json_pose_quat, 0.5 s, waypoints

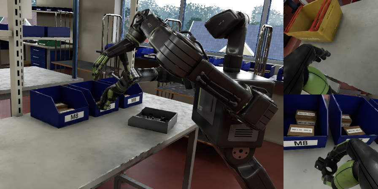R 467 -397 119, 39 11 -92, 26 -97 0, 22, tips 15 27 124, 25 64 125, 6 66 125, -10 42 56, -22 42 51. L 452 -13 345, 0 0 -100, -100 0 0, 96, tips 15 12 123, 21 -106 124, 4 -106 125, -13 -107 122, -28 -104 102. Camera 507 919 528, -16 -95 -25, -99 15 8
{"right": {"position": [0.467, -0.397, 0.119], "rotation": [0.028, -0.970, -0.127, -0.203], "gripper": 0.022, "thumb": [0.015, 0.027, 0.124], "index": [0.025, 0.064, 0.125], "middle": [0.006, 0.066, 0.125], "ring": [-0.010, 0.042, 0.056], "little": [-0.022, 0.042, 0.051]}, "left": {"position": [0.452, -0.013, 0.345], "rotation": [0.001, 0.708, -0.707, -0.001], "gripper": 0.096, "thumb": [0.015, 0.012, 0.123], "index": [0.021, -0.106, 0.124], "middle": [0.004, -0.106, 0.125], "ring": [-0.013, -0.107, 0.122], "little": [-0.028, -0.104, 0.102]}}

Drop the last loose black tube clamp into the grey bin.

{"right": {"position": [0.292, -0.485, 0.120], "rotation": [0.042, -0.963, -0.173, -0.202], "gripper": 0.008, "thumb": [0.017, 0.049, 0.117], "index": [0.022, 0.053, 0.122], "middle": [0.006, 0.055, 0.121], "ring": [-0.011, 0.042, 0.056]}, "left": {"rotation": [0.001, 0.708, -0.707, 0.000]}}
